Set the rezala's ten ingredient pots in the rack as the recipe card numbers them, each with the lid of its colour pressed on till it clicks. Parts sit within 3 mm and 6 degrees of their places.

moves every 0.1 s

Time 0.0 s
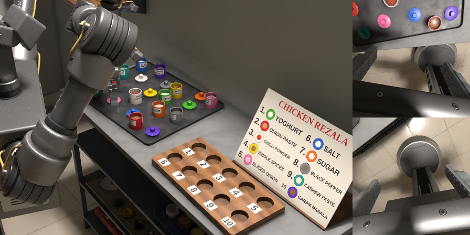C534 R451693563500600500530500405110e464613498 L443703663500600500531500405110e380625668

hold
R500498500 L500498500
R500493500e500494500 L500493500e500494500
R500487500e500486500 L500486499e500486500
R500480499e501479500 L500480499e500479500
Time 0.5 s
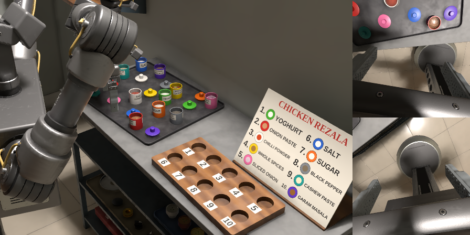C534 R452691563500600500530500405110e463611498 L443700663500600500531500405110e380622667

R500475499e499476499 L500475499e500476499
R500471499e497475498 L500471500e499474497
R500472500e497476499 L500472500e499475498
R500475500e499477500 L500475500e500477499
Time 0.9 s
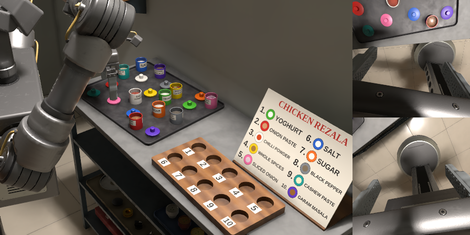C534 R452681563500600500531500405110e463601498 L443690663500600500531500405110e380613666

R500479500e501478501 L500479500e500478501
R500479500e501477500 L500478500e500478501
R500478500e500477500 L500478500e500477501
R500476500e500477500 L500477500e500477500
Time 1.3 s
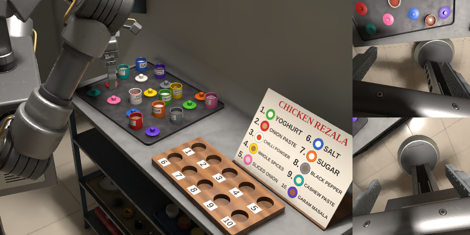C534 R452672563500600500530500405110e463592498 L443681663500600500531500405110e380604667

R500476499e500477500 L500477500e500477500
R500477500e500477500 L500477500e500477500
R500478500e500477500 L500477500e500477500
R500477500e500477500 L500477500e500477500
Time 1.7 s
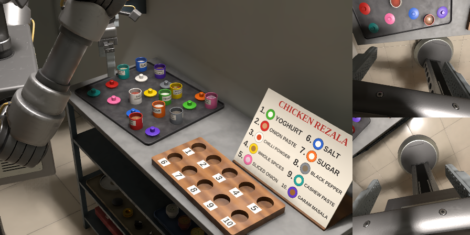C534 R452663563500600500530500405110e463584498 L443672663500600500531500405110e380595667

R500478500e501477500 L500477499e500477501
R500479499e502478501 L500479499e500478501
R500483499e503479502 L500482499e501480503
R500488500e503485501 L500488500e501485503
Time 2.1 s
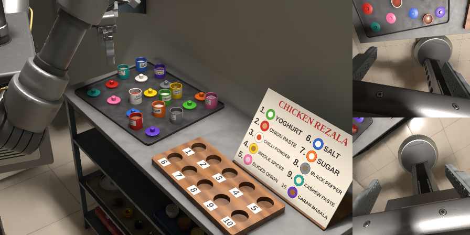C534 R452655563500600500530500405110e463575498 L443664663500600500531500405110e380586667

R500495500
hold
hold
hold
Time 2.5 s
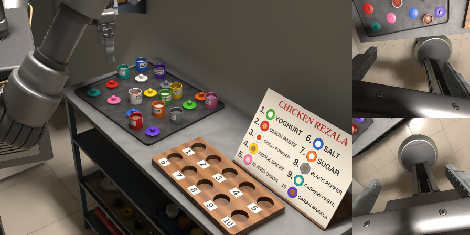C534 R452654563500600500530500405110e464573498 L443663664500600500531500405110e380585668

hold
B501500498
B507500488
B517500472
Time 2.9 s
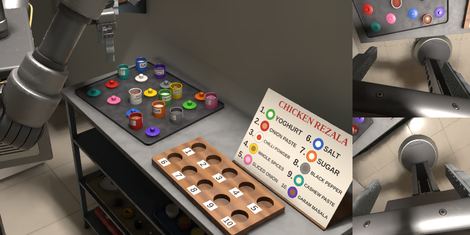C534 R452653562500600500529500404110e464573498 L444662663500600500530500404110e383585668

B527499454
L508501499 B534498441
B539498434
R504500497 B541498434
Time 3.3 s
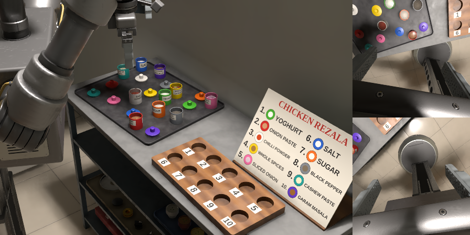C534 R470654553500600500514500401110e471573487 L479663654500600500514500401110e417585668

B538498437
B532498445
B524499459
B514499478
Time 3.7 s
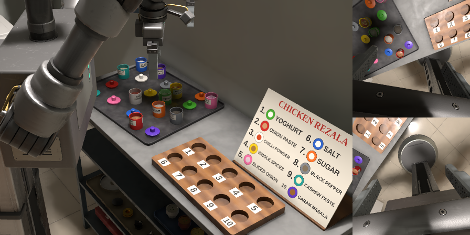C534 R486654540500600500498500400110e476573476 L511663638500600500498500400110e452585663

R496499502
R495499503 L495499503
hold
hold
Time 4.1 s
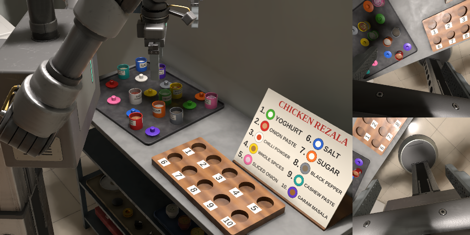C534 R486653540500600500496500400110e476573475 L512663638500600500496500400110e455585663

hold
hold
hold
L499499503
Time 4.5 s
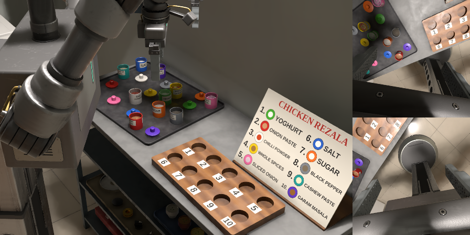C534 R487654540500600500496500400110e476573475 L513663637500600500496500400110e455585663

L497499508500499499500
L497498513500497498500
L497498518500496497500e486502508
L497498523499495497500e482502510
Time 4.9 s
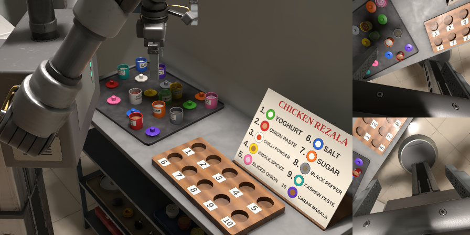C534 R486653540500600500496500400110e476573475 L512662642502600500499500400110e452586665

L495499528499494496500e478504512
L493500533499493495500e476507514
L490502538499493495500e473510516
L488504541498493495500e471513518
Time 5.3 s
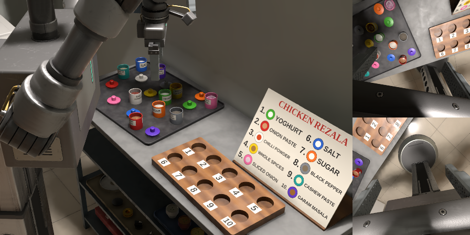C534 R487654540500600500496500400110e476573475 L510662654508600499508498400110e443588670

L486508543498492495500e469517519
L484512543498492495500e468520520
L482517543497492495500e468524520
L480522541496492496500e469528521
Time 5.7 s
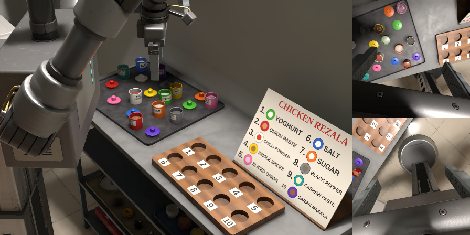C534 R487653540500600500496500400110e476573475 L504666671515599496518493402110e431596678

L479529539496493497500e472532521
L480534535496494497500
L482540530495495498500
L484545524494497499500e483543519
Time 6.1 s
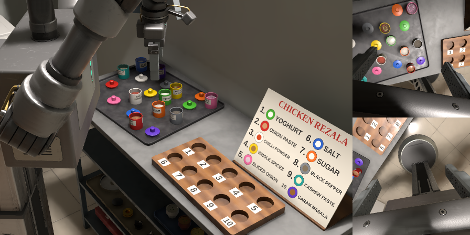C534 R486653540500600500496500400110e476573475 L496679685520597491525486404110e420610686

L486549518495499500500e488544517
L490552511495501500500e493547516
L494554504496503500500e499544513
L499554498496505501500e505545512
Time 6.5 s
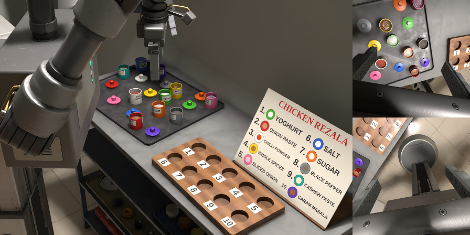C534 R486653540500600500496500400110e476573475 L492699690521596483524478406110e417627692

L502553493497506502500e510543510
L506550489498508502500e518539507
L508546487499510502500e520533505
L510541485500511502500e524529503
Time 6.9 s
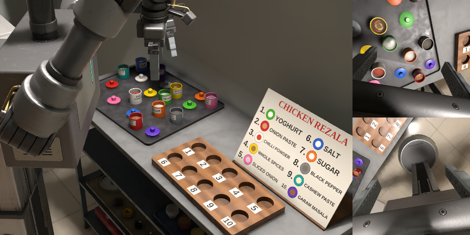C534 R487654540500600500496500400110e476573475 L494719686516596478515475404110e422642696

L512536485501512502500e527526502
L514532486503513503500e530521500
L514527488504513502500e531516499
L514523489505513502500
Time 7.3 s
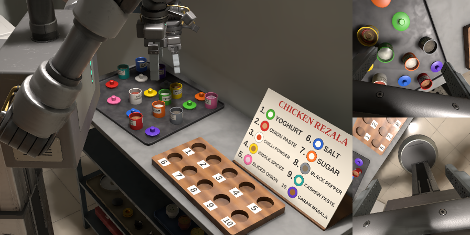C534 R486654540500600500496500400110e476573475 L499732681509597478499478402110e433651696

L514517492506513502500
Re500499500 L513513495507513502500e527503496
L513509498507512502500e525498496
L514505501508512501500e525494496
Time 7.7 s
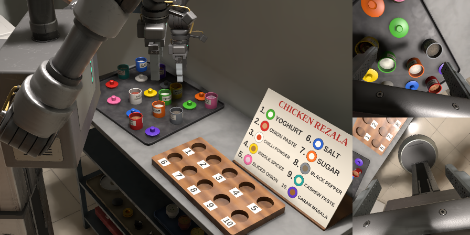C534 R487653540500600500496500400110e476573475 L504737679504599484484485402110e443653695

L513504504509511501500e523493496
L510502505508509501500e518493497
Re501500500 L508500505506507501500e515494496
L507498505506506501500e512495497
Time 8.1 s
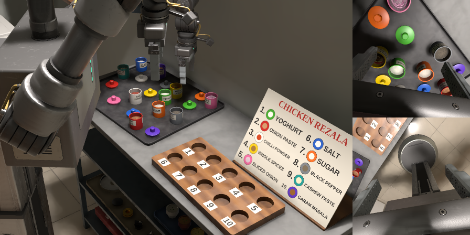C534 R487654540500600500496500400110e476573475 L508738680501600494472494404110e451651693

L505498506505505501500e510495496
L504498504504504501500e508495498
L503498503502503500500
hold
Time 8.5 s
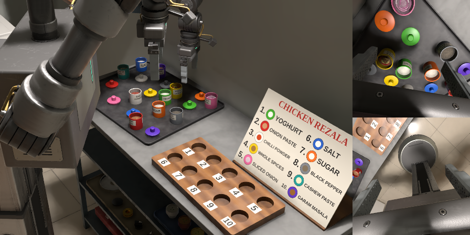C534 R487654540500600500496500400110e476573475 L510738682500600499466499406110e454649692

L500500501501500500500
L500500500
hold
hold
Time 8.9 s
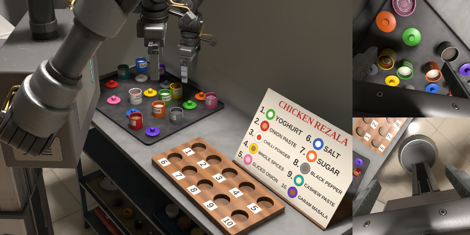C534 R486653540500600500496500400110e476573475 L510738682500600500466500406110e454649692

L500510499500501500460
L500522499500501500460
L499534500500500500460
L499538500500500500460
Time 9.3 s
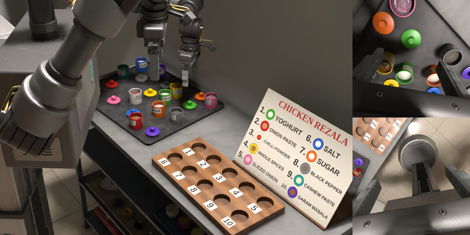C534 R486653540500600500496500400110e476573475 L510745682500600500465500406083e456651692

L499535500500500500460
L500527500500500500465
L500515500
hold
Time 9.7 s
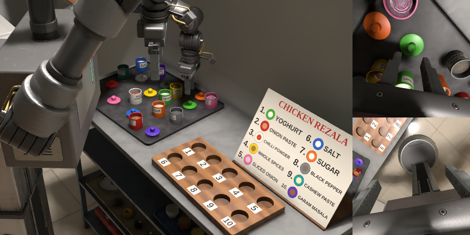C534 R487654540500600500496500400110e476573475 L510756682499600500466500406033e460654690

hold
hold
hold
L500516499
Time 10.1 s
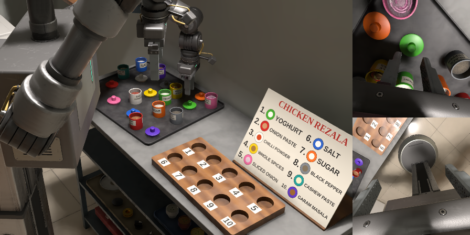C534 R486653540500600500496500400110e476573475 L510756682500600500466500406033e460654690

L501530498
L500536499
L501528500
L500519500
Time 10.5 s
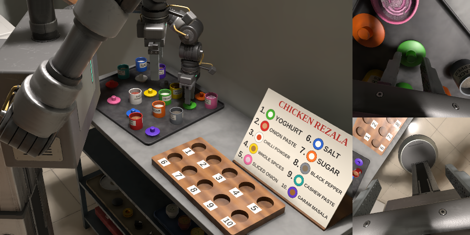C534 R487654540500600500496500400110e476573475 L510768682499600500466500406033e464658688

L500512499500500499500
L500505499
hold
hold
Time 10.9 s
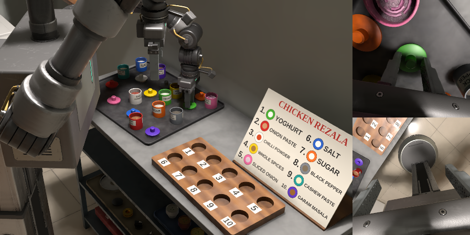C534 R486653540500600500496500400110e476573475 L510771682500600500466500406033e465660688

L500500500
hold
hold
L499500500500500500466
L500500500
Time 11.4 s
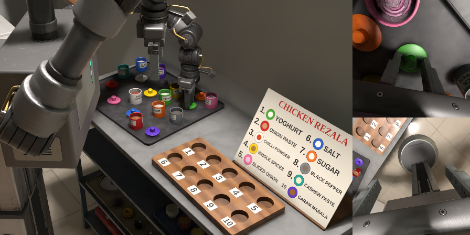C534 R486653540500600500496500400110e476573475 L510771682500600500466500406033e465660688

hold
hold
hold
hold
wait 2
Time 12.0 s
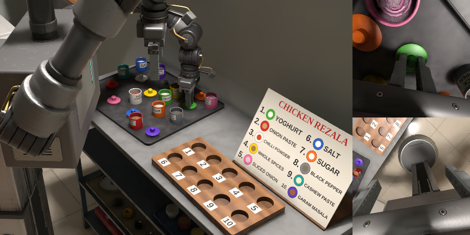C534 R486653540500600500496500400110e476573475 L510771682500600500466500406016e465660688

L497486501
L492472502
L481460506
L468459510
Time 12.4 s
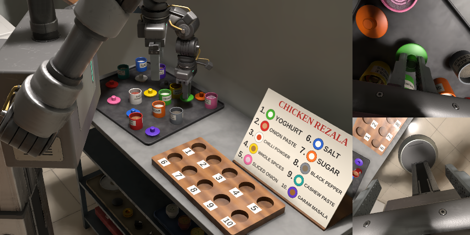C534 R487654540500600500496500400110e476573475 L506760684500600500466500406016e458656691

L457464514
L452471516
L457480515
L466487511
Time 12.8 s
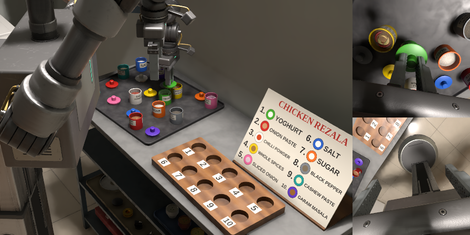C534 R486653540500600500496500400110e476573475 L489750689501600500466500406016e437654696

L481494506
hold
hold
hold
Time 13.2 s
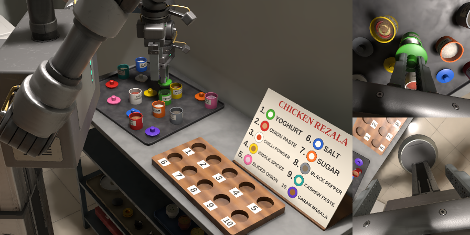C534 R487654540500600500496500400110e476573475 L486749690500600500466500406016e431654696

hold
L499515501
L499528501
L499530501
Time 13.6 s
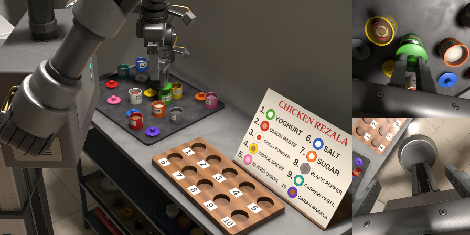C534 R486653540500600500496500400110e476573475 L486755690500600500466500406016e433655696

L500522501
L500515500
L500513499
L499512500
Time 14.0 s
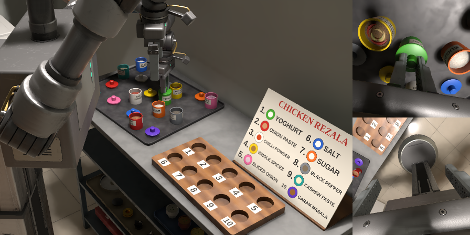C534 R486653539500600500496500400110e476573475 L486760690500600500466501406016e436655696

L499515500
L499516501
L499515501
L499507501
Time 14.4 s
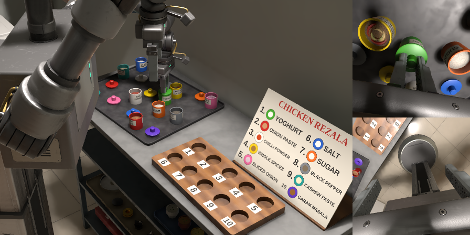C534 R486654539500600500496500400110e476573475 L486760690501600501466501406016e437655695

L499498501
L500486501
L500475500
L499477498
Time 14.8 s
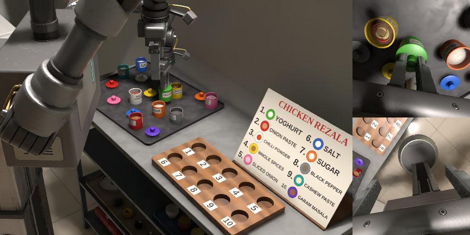C534 R487654541500600500496500400110e476573475 L486755691500600500466500406016e434655696

L499487497
hold
L501500501
hold
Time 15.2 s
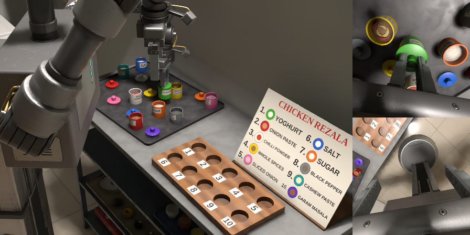C534 R487653540500600500496500400110e476573475 L486753690500600500466500406016e433654696

hold
hold
hold
L499499499
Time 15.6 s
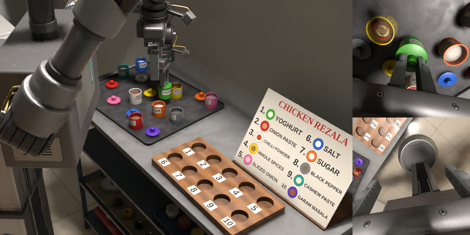C534 R486653540500600500496500400110e476573475 L486753690500600500466500406016e433654696

hold
hold
hold
hold
